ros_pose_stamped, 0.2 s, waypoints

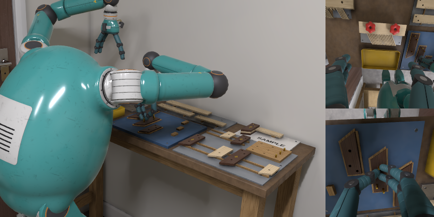R 376 -68 31, -3 6 -100, 2 100 6, 0, tips 0 -7 145, 12 8 147, -12 3 146. L 439 198 237, 0 0 -100, 0 -100 0, 126, tips 0 75 145, 12 -74 147, -12 -74 147. Base. Camera -848 -1065 640, 75 56 -34, 61 -79 5
right_pose: {position: {x: 0.3757, y: -0.0678, z: 0.0307}, orientation: {x: -0.010, y: -0.999, z: -0.030, w: 0.016}}
right_gripper: {position: 0.0000}
right_thumb: {thumb_x: 0.0000, thumb_y: -0.0075, thumb_z: 0.1450}
right_index: {index_x: 0.0115, index_y: 0.0077, index_z: 0.1466}
right_middle: {middle_x: -0.0115, middle_y: 0.0030, middle_z: 0.1458}
left_pose: {position: {x: 0.4387, y: 0.1983, z: 0.2368}, orientation: {x: -1.000, y: 0.000, z: 0.000, w: 0.002}}
left_gripper: {position: 0.1261}
left_thumb: {thumb_x: 0.0000, thumb_y: 0.0751, thumb_z: 0.1454}
left_index: {index_x: 0.0115, index_y: -0.0740, index_z: 0.1466}
left_middle: {middle_x: -0.0115, middle_y: -0.0740, middle_z: 0.1466}
base: {forward: 0.0000, left: 0.0000, turn_left: 0.000}

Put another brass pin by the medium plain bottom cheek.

right_pose: {position: {x: 0.3757, y: -0.0679, z: 0.0287}, orientation: {x: -0.010, y: -0.999, z: -0.033, w: 0.010}}
right_gripper: {position: 0.0006}
right_thumb: {thumb_x: 0.0000, thumb_y: -0.0068, thumb_z: 0.1445}
right_index: {index_x: 0.0115, index_y: 0.0072, index_z: 0.1459}
right_middle: {middle_x: -0.0115, middle_y: 0.0030, middle_z: 0.1452}
left_pose: {position: {x: 0.4388, y: 0.1987, z: 0.2367}, orientation: {x: -1.000, y: 0.000, z: 0.000, w: 0.000}}
base: {forward: -0.0004, left: -0.0003, turn_left: 0.000}
